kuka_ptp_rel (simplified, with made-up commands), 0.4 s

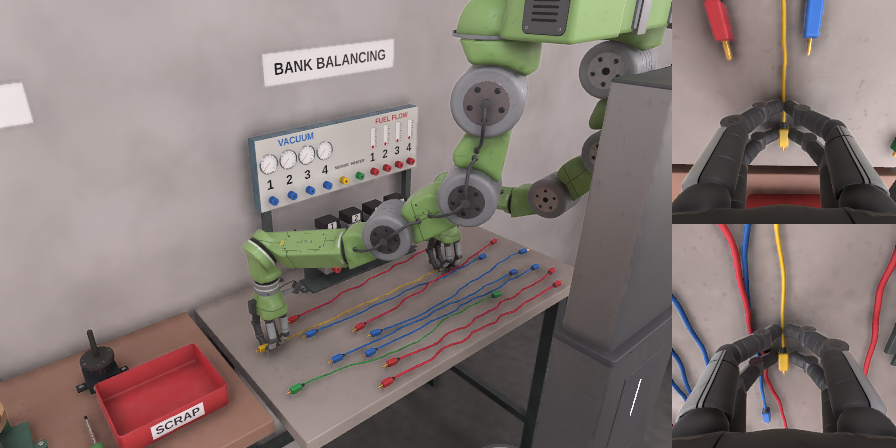R joints -7 -9 36 58 32 -102 39, 461 -150 795, 0 0 -100, 100 0 0, 0, tips 18 -9 147, 18 7 147, -18 14 147, -18 -15 147. L joints 32 6 38 35 28 -93 -5, 462 440 796, 0 0 -100, -100 1 0, 0, tips 18 6 148, 18 -8 148, -18 -12 146, -18 12 146. Torso joints 824. Base. Camera -445 889 1590, 73 -52 -43, -59 -81 -3

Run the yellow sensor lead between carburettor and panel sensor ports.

R: PTP_REL {A1 0.01, A2 0.05, A3 -0.03, A4 -0.04, A5 0.00, A6 0.01, A7 -0.02}
R: GRIP(0.0)
R: SET_thumb({thumb_x 0.0, thumb_y 6.8, thumb_z -2.6})
R: SET_index({index_x 0.0, index_y -9.1, index_z -4.6})
R: SET_middle({middle_x 0.0, middle_y -11.0, middle_z -3.9})
R: SET_ring({ring_x 0.0, ring_y 10.1, ring_z -3.0})
L: SET_thumb({thumb_x 0.0, thumb_y -8.3, thumb_z -7.1})
L: SET_index({index_x 0.0, index_y 10.1, index_z -11.0})
L: SET_middle({middle_x 0.0, middle_y 10.1, middle_z -10.3})
L: SET_ring({ring_x 0.0, ring_y -10.9, ring_z -10.3})
